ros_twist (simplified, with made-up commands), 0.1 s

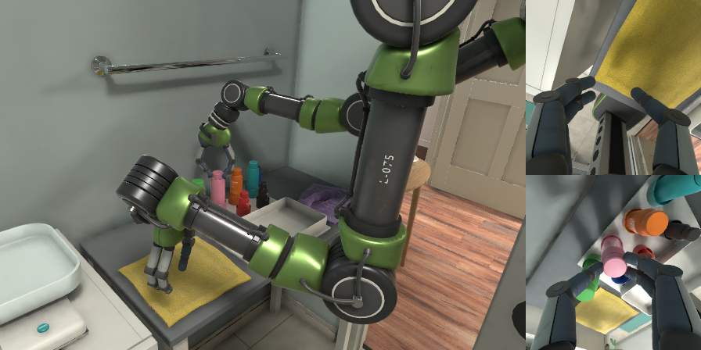R 690 105 132, -3 -5 -100, -53 -85 6, 25, tips 0 -21 145, 12 22 147, -12 21 147. L 385 377 93, 3 5 -100, 54 -84 -3, 49, tips 0 34 145, 12 -33 146, -12 -33 146. Base. Camera -176 597 581, 72 -55 -41, -59 -81 5

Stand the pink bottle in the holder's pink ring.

right_twist: {linear: {x: 0.000, y: 0.000, z: 0.000}, angular: {x: 0.00, y: 0.00, z: 0.00}}
right_gripper: {position: 0.029}
right_thumb: {thumb_x: 0.000, thumb_y: -0.024, thumb_z: 0.002}
right_index: {index_x: 0.000, index_y: 0.021, index_z: 0.001}
right_middle: {middle_x: 0.000, middle_y: 0.021, middle_z: 0.001}
left_twist: {linear: {x: 0.000, y: 0.000, z: 0.000}, angular: {x: 0.00, y: 0.00, z: 0.00}}
left_gripper: {position: 0.049}
left_thumb: {thumb_x: 0.000, thumb_y: 0.000, thumb_z: 0.000}
left_index: {index_x: 0.000, index_y: 0.000, index_z: 0.000}
left_middle: {middle_x: 0.000, middle_y: 0.000, middle_z: 0.000}
cmd_vel: {linear: {x: 0.000, y: 0.000}, angular: {z: 0.00}}
